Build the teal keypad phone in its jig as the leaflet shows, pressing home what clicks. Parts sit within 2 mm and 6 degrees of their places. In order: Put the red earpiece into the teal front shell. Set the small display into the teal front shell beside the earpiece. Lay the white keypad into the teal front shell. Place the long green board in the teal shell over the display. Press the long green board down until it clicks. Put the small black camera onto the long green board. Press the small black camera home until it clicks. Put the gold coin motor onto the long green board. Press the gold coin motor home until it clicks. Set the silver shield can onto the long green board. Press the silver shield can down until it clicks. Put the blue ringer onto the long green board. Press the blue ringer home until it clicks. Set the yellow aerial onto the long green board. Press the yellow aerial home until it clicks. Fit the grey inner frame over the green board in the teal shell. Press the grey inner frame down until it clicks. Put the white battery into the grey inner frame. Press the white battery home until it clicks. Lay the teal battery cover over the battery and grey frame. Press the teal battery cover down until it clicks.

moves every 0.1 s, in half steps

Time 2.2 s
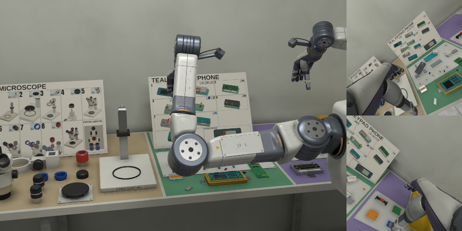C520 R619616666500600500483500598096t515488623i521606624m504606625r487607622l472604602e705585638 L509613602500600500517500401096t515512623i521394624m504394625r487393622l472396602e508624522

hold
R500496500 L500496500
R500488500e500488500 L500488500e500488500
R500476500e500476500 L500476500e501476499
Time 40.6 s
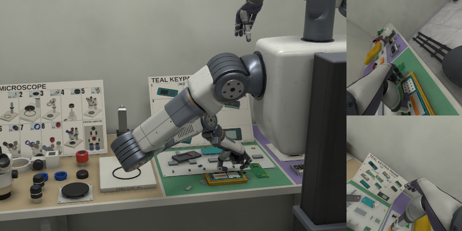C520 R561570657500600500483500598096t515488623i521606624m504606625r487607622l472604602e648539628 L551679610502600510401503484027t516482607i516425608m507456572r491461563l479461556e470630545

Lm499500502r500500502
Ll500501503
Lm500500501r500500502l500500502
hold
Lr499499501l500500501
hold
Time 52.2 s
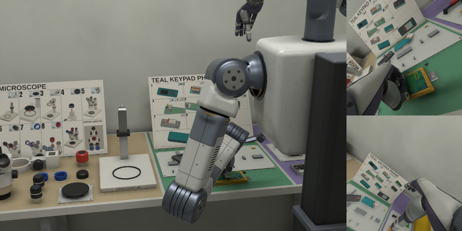C520 R562570656500600500483500598096t515488623i521606624m504606625r487607622l472604602e648539628 L543684609501600502529502404000t517462605i520449606m507456574r490460566l478461559e506654516

L499542493496488501500t501497501
L497542494
L497540494
hold
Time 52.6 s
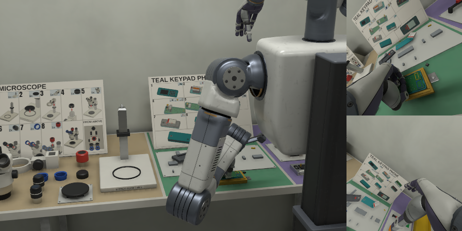C520 R562570656500600500483500598096t515488623i521606624m504606625r487607622l472604602e648539628 L543684609501600503534502406000t517460604i520449605m507456574r490460566l478461559e508655515

Lt501502503
L497536494t501501501i499499502
L497514497494518503500t501502502i499497503e470492506
L500488500494536503500t501505503i498492504e442482520
L500472503496540501500t501507504i498489504e442480523
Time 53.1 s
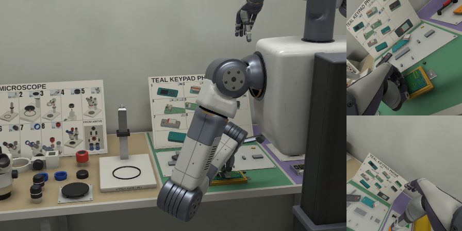C520 R561570657500600500483500598096t515488623i521606624m504606625r487607622l472604602e648539628 L543683609500600500520500402000t517464605i519445607m507456574r490460566l478461559e503653517

L501466504499532501500t500506502e457482522
L507470504500534500500e457482525
L514478509500544500500
L517484514500558500500
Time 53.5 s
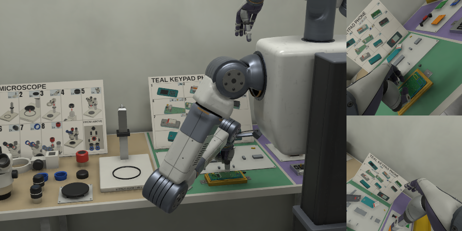C520 R562570656500600500483500598096t515488623i521606624m504606625r487607622l472604602e648539628 L545678610500600500496500400006t517468607i518438608m507456574r490460566l478461559e493649522

L519492517500568500500
L521496516499572499500
L524498516499574499500
L522498517501576499500
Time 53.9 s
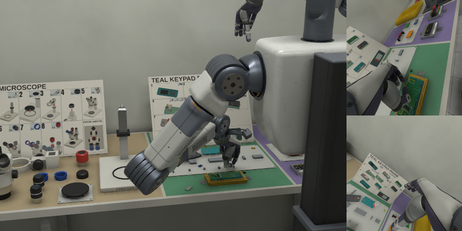C520 R561570657500600500483500598096t515488623i521606624m504606625r487607622l472604602e648539628 L549677613499600500448499414006t517468607i518438608m507456574r490460566l478461559e481642534

L522500517501574499500
L522502517499574499500
L524502519499574499500
L522502517499574499500
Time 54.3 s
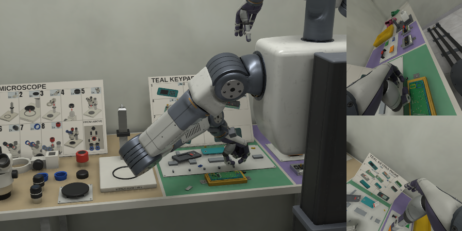C520 R561570657500600500483500598096t515488623i521606624m504606625r487607622l472604602e648539628 L554677617500600500409500458006t517468607i518438608m507456574r490460566l478461559e476635548

L522504517500576500500
L524504516500576500500
L524504516500574497500
L524506516499570499500
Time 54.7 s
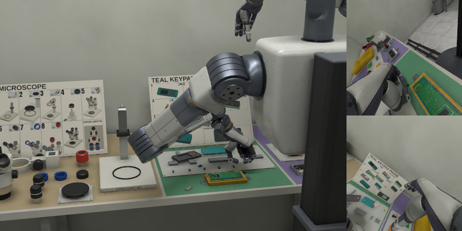C520 R561570657500600500483500598096t515488623i521606624m504606625r487607622l472604602e648539628 L558677620500600500400500503006t517468607i518438608m507456574r490460566l478461559e480633564

L522508517500564500500
L521512516500552500500
L517516512500538500500
L511512506500522500500
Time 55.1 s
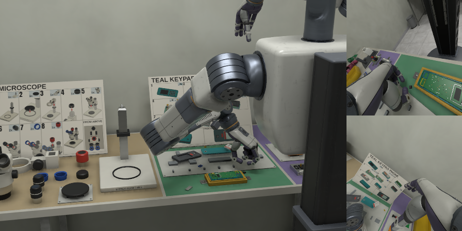C520 R561570657500600500483500598096t515488623i521606624m504606625r487607622l472604602e648539628 L563680623500600500410500543006t517468607i518438608m507456574r490460566l478461559e489632576

hold
hold
hold
hold
hold
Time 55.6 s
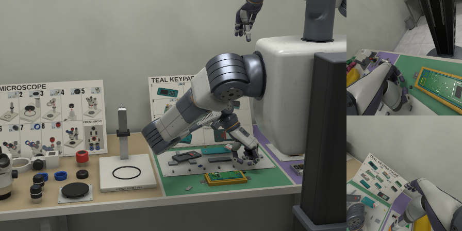C520 R561570657500600500483500598096t515488623i521606624m504606625r487607622l472604602e648539628 L563680623500600500410500544006t517468607i518438608m507456574r490460566l478461559e490632577

L497516497500504500500
L494530494500510500500
L496534493500510500500
L497528497
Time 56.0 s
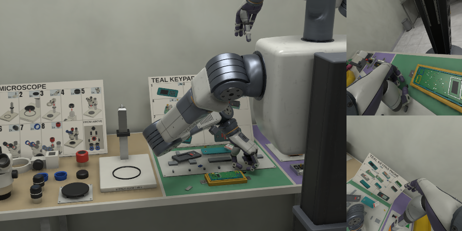C520 R561570657500600500483500598096t515488623i521606624m504606625r487607622l472604602e648539628 L562685623500600500412500548006t517468607i518438608m507456574r490460566l478461559e491633577

L499524499500502500500
L500518500
L500510500
hold
hold
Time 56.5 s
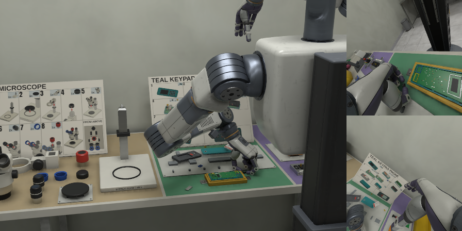C520 R561570657500600500483500598096t515488623i521606624m504606625r487607622l472604602e648539628 L562689622500600500413500549006t517468607i518438608m507456574r490460566l478461559e492634576

Lt500495500i501505500
hold
L500502500i500505500
Li500505500
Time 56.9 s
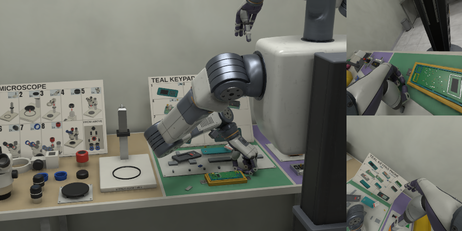C520 R561570657500600500483500598096t515488623i521606624m504606625r487607622l472604602e648539628 L562689622500600500413500549000t517464607i519442608m507456574r490460566l478461559e491634576

Lt500503500i500503500
Lt500501499i500502499m500500499
Lt500500498m500500497r500500498l501500498
Lt500498499i500502499r500500497
